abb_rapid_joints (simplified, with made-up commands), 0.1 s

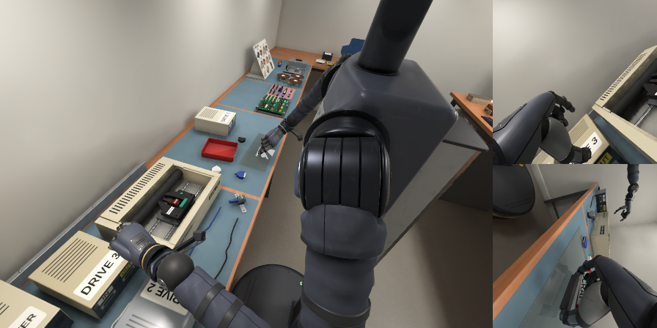R joints 16 76 -80 63 14 52 -19, 339 -524 38, 64 0 -77, 1 100 1, 44, tips 14 7 124, 15 86 125, 6 45 63, -10 43 56, -22 42 51. L joints -19 29 -2 116 22 -22 -1, 488 262 183, 57 -6 -82, -78 26 -57, 48, tips 15 -4 124, 15 -90 126, 6 -43 74, -10 -40 66, -22 -39 59. Torso joints 864. Base. Camera 130 491 764, 21 -74 -63, -93 -35 10
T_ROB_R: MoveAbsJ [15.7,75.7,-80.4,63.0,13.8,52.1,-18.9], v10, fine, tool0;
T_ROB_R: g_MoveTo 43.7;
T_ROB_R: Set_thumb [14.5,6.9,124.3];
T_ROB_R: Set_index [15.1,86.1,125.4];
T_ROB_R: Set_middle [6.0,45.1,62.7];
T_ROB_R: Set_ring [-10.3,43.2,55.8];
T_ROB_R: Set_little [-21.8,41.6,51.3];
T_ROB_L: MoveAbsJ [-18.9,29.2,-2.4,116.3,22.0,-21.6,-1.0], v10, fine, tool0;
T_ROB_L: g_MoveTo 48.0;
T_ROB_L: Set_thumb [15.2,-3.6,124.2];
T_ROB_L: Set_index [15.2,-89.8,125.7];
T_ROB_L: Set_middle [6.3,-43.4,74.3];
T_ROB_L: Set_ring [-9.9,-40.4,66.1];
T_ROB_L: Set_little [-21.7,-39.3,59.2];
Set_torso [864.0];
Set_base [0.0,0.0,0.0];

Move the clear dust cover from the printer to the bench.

T_ROB_R: MoveAbsJ [16.3,72.7,-81.7,59.1,14.5,52.8,-19.9], v200, fine, tool0;
T_ROB_R: g_MoveTo 28.5;
T_ROB_R: Set_thumb [14.6,27.3,122.4];
T_ROB_R: Set_index [16.0,65.7,123.6];
T_ROB_R: Set_middle [6.0,45.2,62.6];
T_ROB_R: Set_ring [-10.6,43.5,55.5];
T_ROB_R: Set_little [-21.4,41.5,51.4];
T_ROB_L: MoveAbsJ [-19.0,29.2,-2.4,116.2,22.0,-21.4,-1.0], v10, fine, tool0;
T_ROB_L: g_MoveTo 47.7;
T_ROB_L: Set_thumb [15.3,-4.3,124.4];
T_ROB_L: Set_index [15.1,-90.0,125.7];
T_ROB_L: Set_middle [5.6,-43.5,74.2];
T_ROB_L: Set_ring [-9.9,-39.8,65.8];
T_ROB_L: Set_little [-21.4,-38.6,59.3];
